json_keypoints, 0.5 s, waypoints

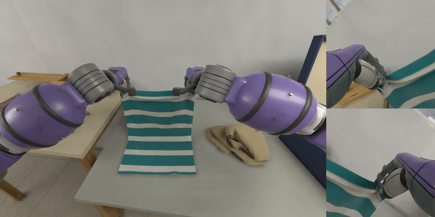R 647 -99 290, 51 0 -86, 86 0 51, 0, tips 15 45 122, 23 58 125, 4 58 125, -13 52 122. L 647 142 290, 52 0 -86, -86 0 -52, 0, tips 16 -43 123, 22 -58 126, 3 -55 125, -12 -49 122. Base. Head 0 36. Camera 184 0 535, 81 0 -59, 0 -100 0
{"right": {"points": [585.0, -98.5, 393.2, 638.1, -98.9, 285.2, 655.3, -98.9, 295.5], "thumb": [14.8, 45.1, 121.7], "index": [23.2, 58.0, 125.2], "middle": [3.5, 58.0, 125.3], "ring": [-12.7, 52.4, 121.7]}, "left": {"points": [585.1, 142.2, 392.7, 638.5, 142.3, 284.7, 655.6, 142.3, 295.1], "thumb": [15.9, -43.3, 123.0], "index": [22.2, -57.7, 126.4], "middle": [2.9, -54.8, 125.3], "ring": [-12.1, -49.3, 121.7]}, "base": [0.0, 0.0, 0.000], "head": [0.000, 0.628]}

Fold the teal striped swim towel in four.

{"right": {"points": [627.5, -99.6, 359.6, 676.3, -99.7, 249.5, 693.8, -99.7, 259.0], "thumb": [19.1, 69.7, 108.6], "index": [20.0, 38.2, 117.3], "middle": [4.3, 48.9, 120.8], "ring": [-12.7, 51.9, 121.7]}, "left": {"points": [627.6, 142.2, 359.1, 676.1, 142.2, 248.9, 693.7, 142.2, 258.4], "thumb": [19.2, -71.5, 108.2], "index": [19.4, -34.8, 116.3], "middle": [4.3, -44.9, 120.2], "ring": [-12.1, -49.7, 121.7]}, "head": [0.000, 0.630]}
